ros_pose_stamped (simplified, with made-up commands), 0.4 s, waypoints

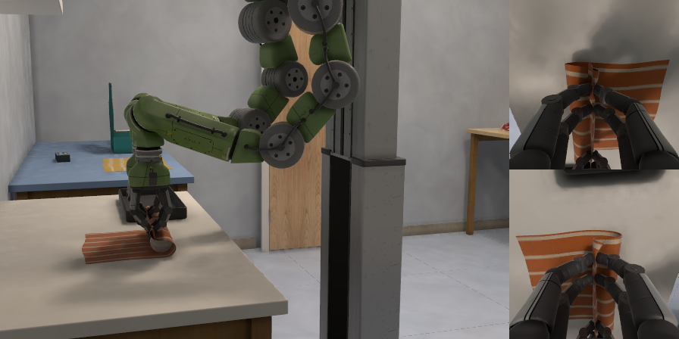R 423 -96 62, 0 0 -100, -100 1 0, 0, tips 18 -6 147, 18 9 147, -18 7 148, -18 -8 148. L 427 63 63, 0 0 -100, 100 -2 0, 0, tips 17 4 147, 18 -10 146, -18 -8 148, -18 7 147. Base. Camera 545 1453 407, -25 -96 -15, -97 25 0
right_pose: {position: {x: 0.4228, y: -0.0956, z: 0.0625}, orientation: {x: 0.703, y: -0.712, z: 0.000, w: 0.001}}
right_gripper: {position: 0.0000}
right_thumb: {thumb_x: 0.0185, thumb_y: -0.0058, thumb_z: 0.1469}
right_index: {index_x: 0.0184, index_y: 0.0091, index_z: 0.1473}
right_middle: {middle_x: -0.0184, middle_y: 0.0066, middle_z: 0.1480}
right_ring: {ring_x: -0.0184, ring_y: -0.0082, ring_z: 0.1477}
left_pose: {position: {x: 0.4270, y: 0.0632, z: 0.0628}, orientation: {x: 0.713, y: 0.702, z: 0.000, w: 0.002}}
left_gripper: {position: 0.0000}
left_thumb: {thumb_x: 0.0172, thumb_y: 0.0036, thumb_z: 0.1469}
left_index: {index_x: 0.0184, index_y: -0.0096, index_z: 0.1462}
left_middle: {middle_x: -0.0184, middle_y: -0.0081, middle_z: 0.1476}
left_ring: {ring_x: -0.0184, ring_y: 0.0066, ring_z: 0.1475}
base: {forward: 0.0000, left: 0.0000, turn_left: 0.000}

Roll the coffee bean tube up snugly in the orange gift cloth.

right_pose: {position: {x: 0.4384, y: -0.0963, z: 0.0603}, orientation: {x: 0.703, y: -0.712, z: 0.000, w: 0.000}}
right_gripper: {position: 0.0253}
right_thumb: {thumb_x: 0.0185, thumb_y: -0.0226, thumb_z: 0.1466}
right_index: {index_x: 0.0184, index_y: 0.0227, index_z: 0.1464}
right_middle: {middle_x: -0.0184, middle_y: 0.0229, middle_z: 0.1466}
right_ring: {ring_x: -0.0184, ring_y: -0.0233, ring_z: 0.1462}
left_pose: {position: {x: 0.4435, y: 0.0628, z: 0.0606}, orientation: {x: 0.712, y: 0.702, z: 0.000, w: 0.002}}
left_gripper: {position: 0.0257}
left_thumb: {thumb_x: 0.0184, thumb_y: 0.0232, thumb_z: 0.1458}
left_index: {index_x: 0.0184, index_y: -0.0226, index_z: 0.1460}
left_middle: {middle_x: -0.0184, middle_y: -0.0232, middle_z: 0.1463}
left_ring: {ring_x: -0.0184, ring_y: 0.0230, ring_z: 0.1462}
base: {forward: 0.0001, left: -0.0001, turn_left: 0.000}
